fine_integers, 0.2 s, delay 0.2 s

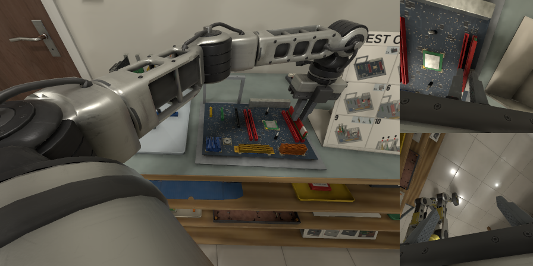R 334 -439 272, 0 0 -100, 0 -100 0, 110. L 580 135 59, -1 1 -100, 69 -73 -1, 14. Base. Head 46 45. Camera 96 59 372, 49 51 -70, 72 -69 0
33360,-43880,27223,31413,5,1,11000,58049,13492,5928,-29077,-11552,79,1368,0,0,0,8089,7789

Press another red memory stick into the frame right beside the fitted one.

33330,-43904,27188,31412,4,3,11000,56076,16435,7816,-29087,-11562,84,1368,0,-6,-3,8069,7787
